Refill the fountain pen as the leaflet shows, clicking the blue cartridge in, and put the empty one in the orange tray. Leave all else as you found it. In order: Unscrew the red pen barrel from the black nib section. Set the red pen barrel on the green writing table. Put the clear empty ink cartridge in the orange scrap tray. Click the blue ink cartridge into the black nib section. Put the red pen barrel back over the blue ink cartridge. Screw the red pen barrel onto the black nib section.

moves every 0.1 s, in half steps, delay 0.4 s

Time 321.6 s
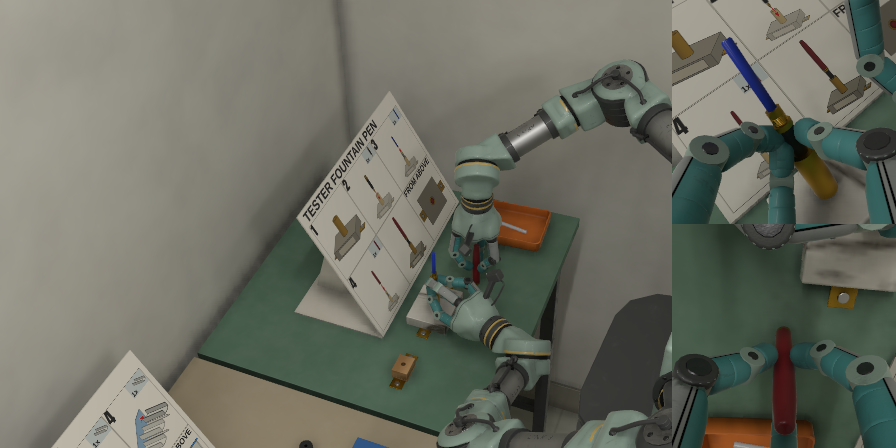C542 R539825578500600500436500577012t500486646i512507646m488507646e603737585 L517819558438500579579500562004t500516645i505495644m496496642e525797450

R499448496t500510496i487492493m513492493
R496426493t500510495i486492492m514492492
R494400492
R493382490i487493492m513493492
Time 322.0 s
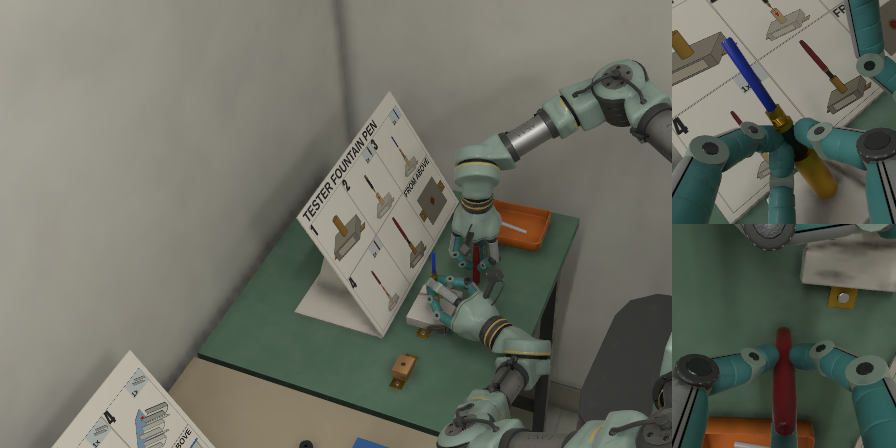C542 R539825578500600500436500577010t500487646i511507646m489506646e603736585 L517819558438500579579500562004t500516645i505495644m496496642e525797450

R491368489t500509495i488493493m512493493
R490364487e500424483
R488366486e495424479
R484374482
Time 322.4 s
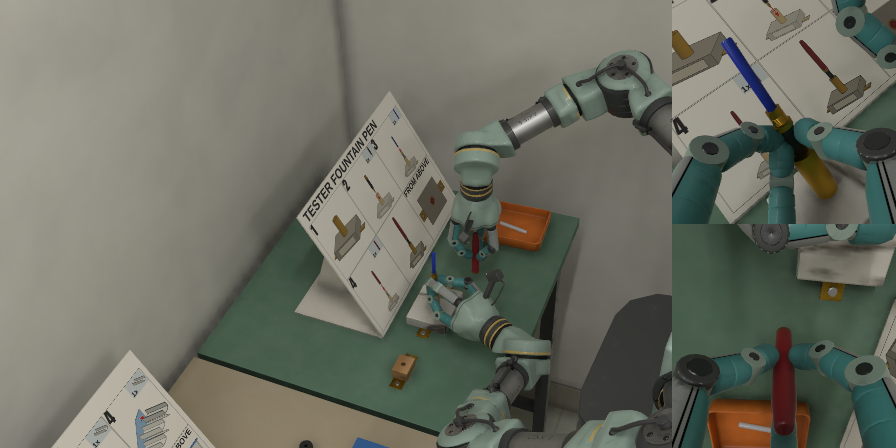C542 R538815578500600500436500577009t500487646i511506646m489506646e604731585 L517819558438500579579500562004t500516645i505495644m496496642e525797450

R470392471
R455414457
R435444440
R421470429
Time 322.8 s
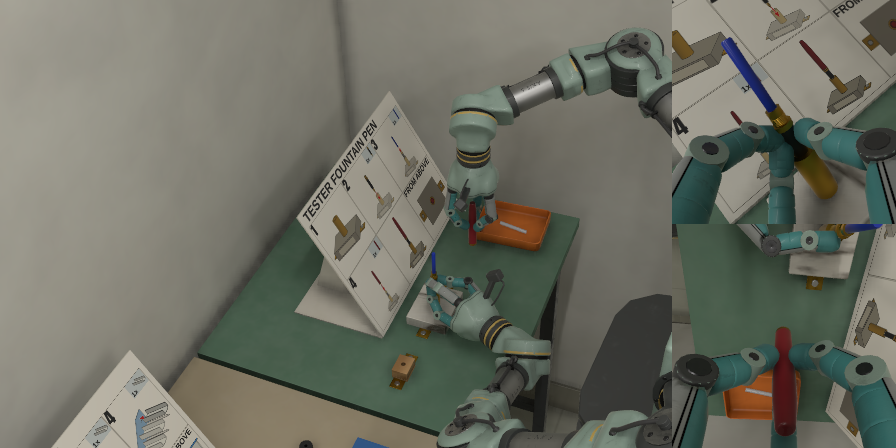C542 R536794576500600500436500577009t500487646i511506646m489506646e605719583 L517819558438500579579500562004t500516645i505495644m496496642e525798450

R421492429
R431504436
R454516456
R473524474
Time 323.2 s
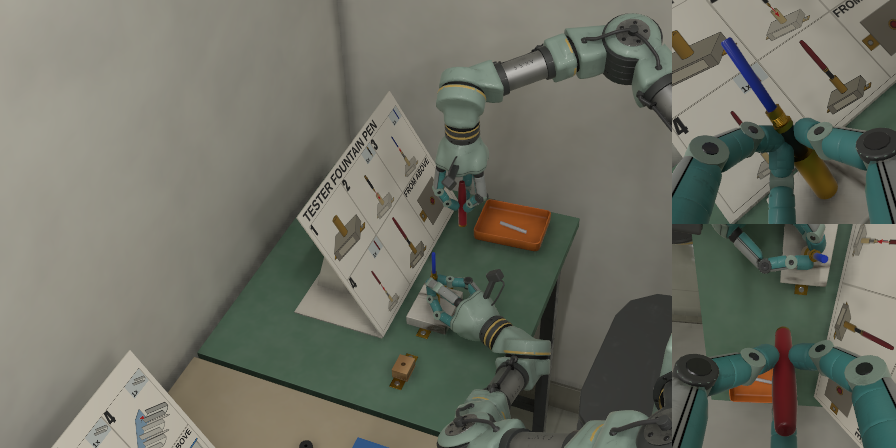C542 R530779571500600500436500577009t500487646i511506646m489506646e600710578 L517819558438500579579500562004t500516645i505495644m496496642e525798450

R488518486
R496510493t500510495i487492492
hold
hold
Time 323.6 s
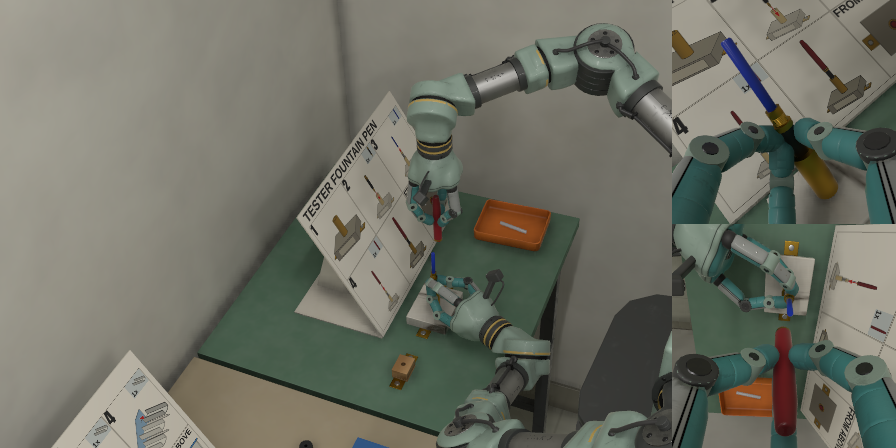C542 R518779561500600500436500577009t500487646i511506646m489506646e587711571 L516819558438500579579500562004t500516645i505495644m496496642e525798450

hold
R503510497
R504522499
R504532499
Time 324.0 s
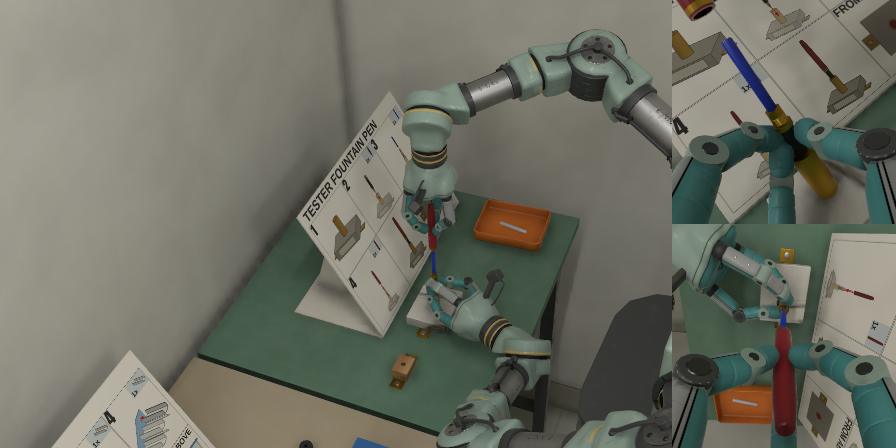C542 R516782560500600500436500577009t500487646i511506646m489506646e586712571 L517819558438500579579500562004t500516645i505495644m496496642e525798450

R503536500
R503546497
R501554499
R501556496
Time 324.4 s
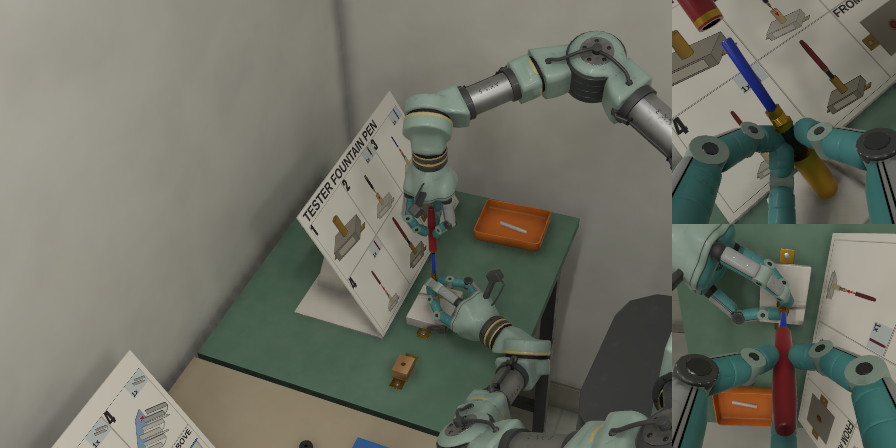C542 R517784560500600500436500577009t500487646i511506646m489506646e586713571 L517819558438500579579500562004t500516645i505495644m496496642e525798450

R501550499
R501532499
hold
R501504496
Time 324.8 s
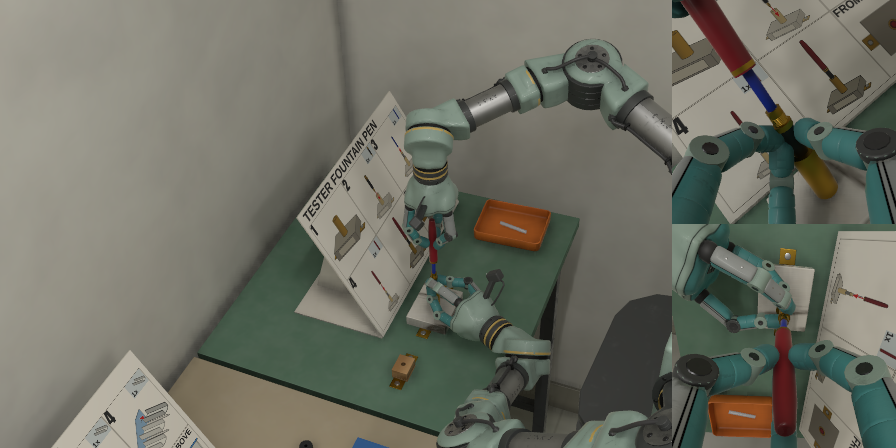C542 R517792560500600500436500577009t500487646i511506646m489506646e585717572 L517819558438500579579500562004t500516645i505495644m496496642e525798450

hold
hold
hold
hold
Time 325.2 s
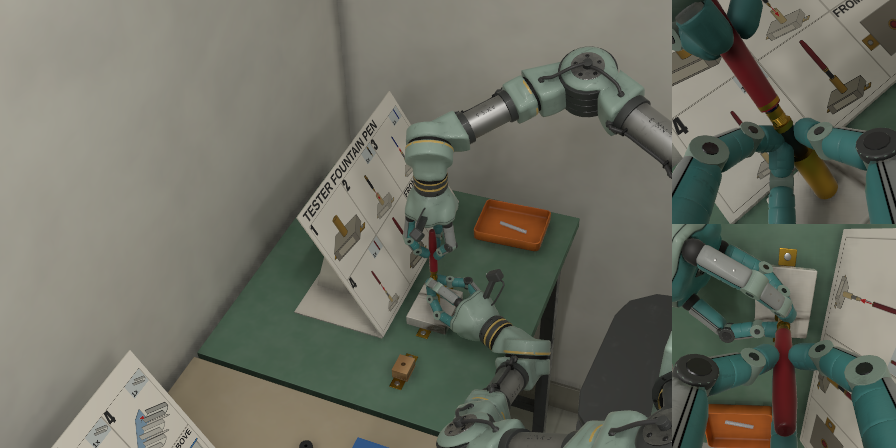C542 R517798560500600500436500577009t500487646i511506646m489506646e584721573 L517819558438501579579500562004t500516645i505495644m496496642e525798450

hold
R501500499
R501504499
R501508499
R501508496
R501508496
R501508496
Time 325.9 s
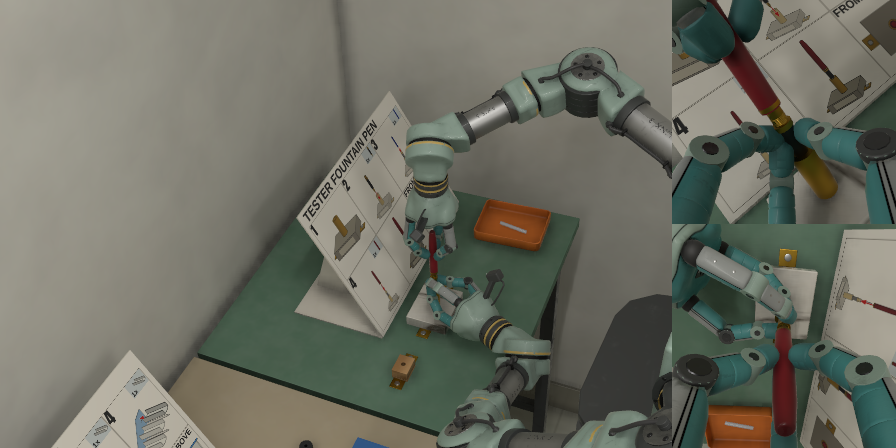C542 R517798560500600500436500577009t500487646i511506646m489506646e584721573 L517819558438500579579500562004t500516645i505495644m496496642e525798450

hold
Rm512492493
hold
hold
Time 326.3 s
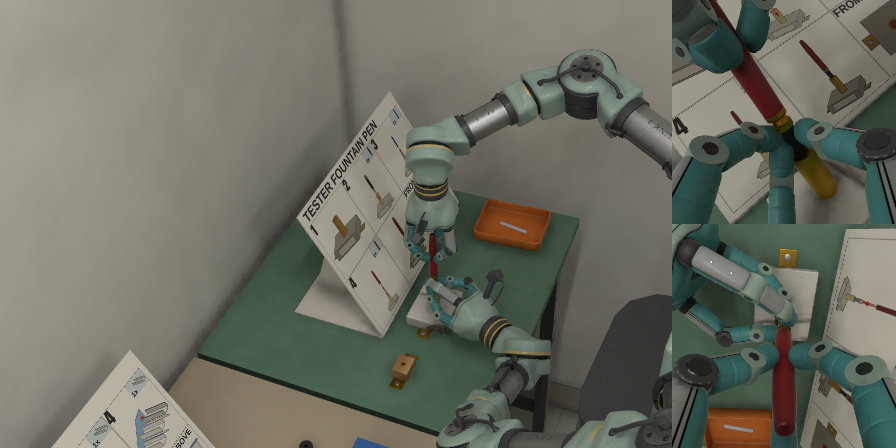C542 R517800560500600500436500577009t500487646i511506646m489506646e584723573 L517819558438500579579500562004t500516645i505495644m496496642e525798450

hold
hold
R501500499
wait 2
R501500499500544500500
R501500499500588500500
R503500497500624500500
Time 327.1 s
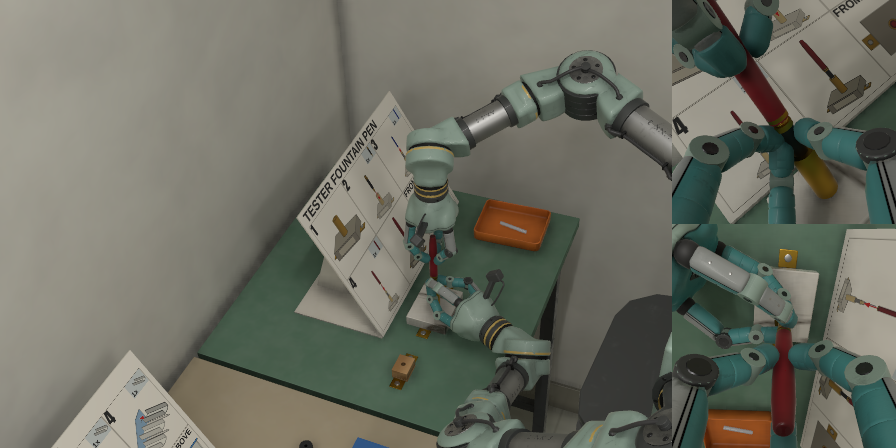C542 R517801560500600500436500577009t500487646i511506646m489506646e584723573 L517819558438501579579500562004t500516645i505495644m496496642e525798450

R503500497500638500500
R503500497500644500500
R501500496500646500500
R500500497500646500500
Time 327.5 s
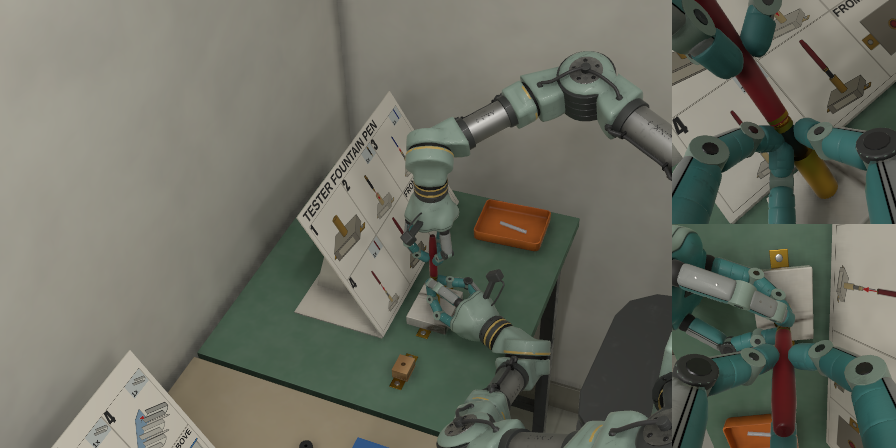C542 R517801560500600500458500591009t500487646i511506646m489506646e584723573 L517819558438501579579500562004t500516645i505495644m496496642e525798450

R501500499500646500500
R503500497500646500500
R503500497500646500500
R501500496501646499500
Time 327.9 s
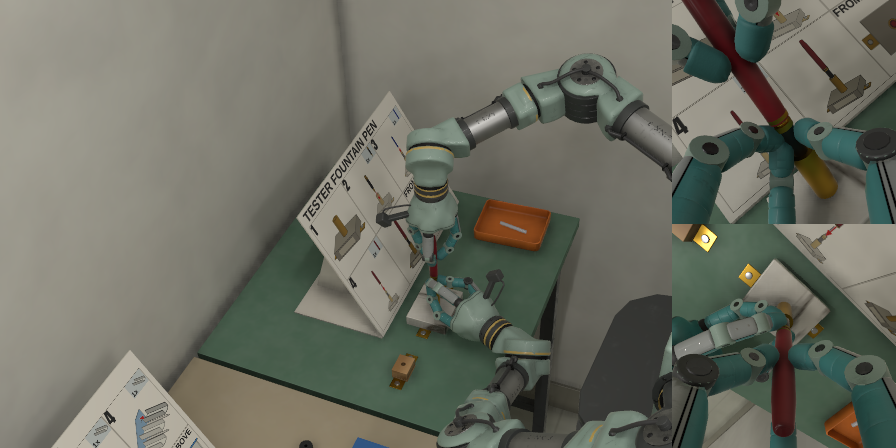C542 R517801560500600500534500594009t500487646i511506646m489506646e584725574 L517819558438501579579500562004t500516645i505495644m496496642e525798450

R501500496501646499500
R500500497501646499500
R501500499500646500500
R501500499500646500500
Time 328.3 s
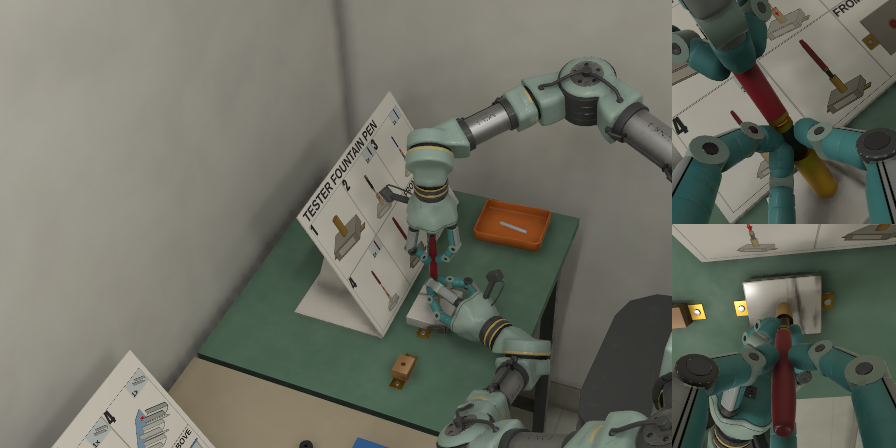C542 R517801560500600500591500541009t500487646i511506646m489506646e585727574 L517819558438501579579500562004t500516645i505495644m496496642e525798450

R503500497500646500500
R503500497500646500500
R503500497500644500500
R503500497500644500500
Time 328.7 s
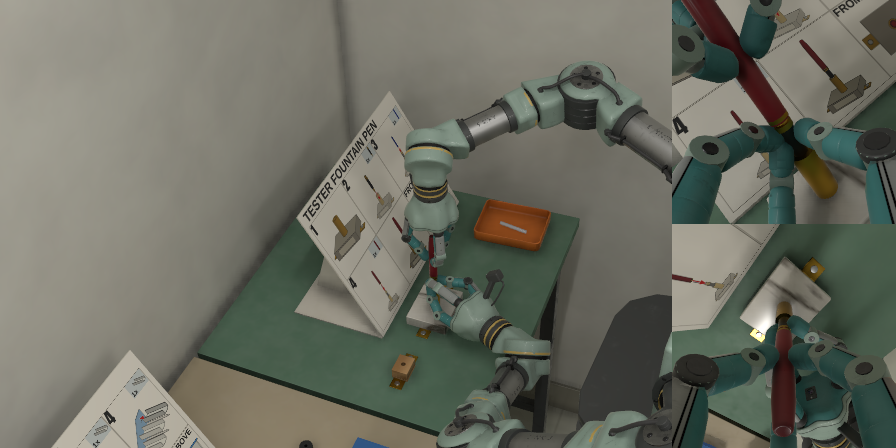C542 R517801560500600500593500463009t500487646i511506646m489506646e584729575 L516819558438501579579500562004t500516645i505495644m496496642e525798450

R501500499501646499500
R501500499501646499500
R501500499500646500500
R501500496500646500500
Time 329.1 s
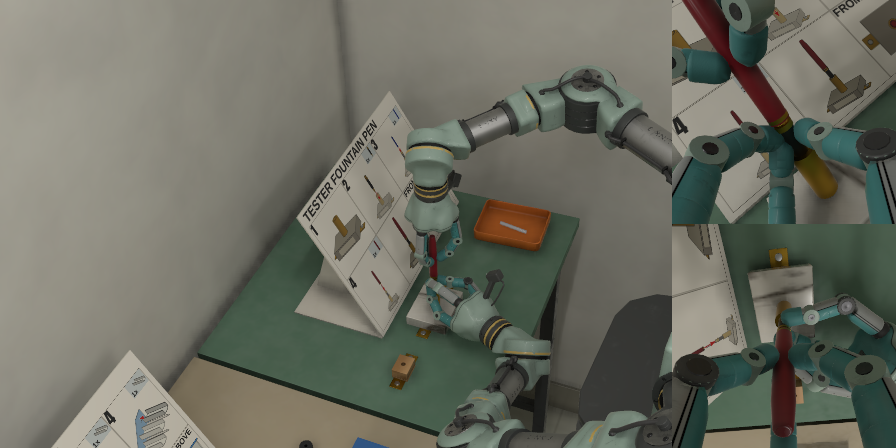C542 R517801560500600500539500408009t500487646i511506646m489506646e585732576 L517819558438501579579500562004t500516645i505495644m496496642e525798450

R503500497500646500500e496516499
R503500497500646500500
R503500497500638500500
R503500497500602500500
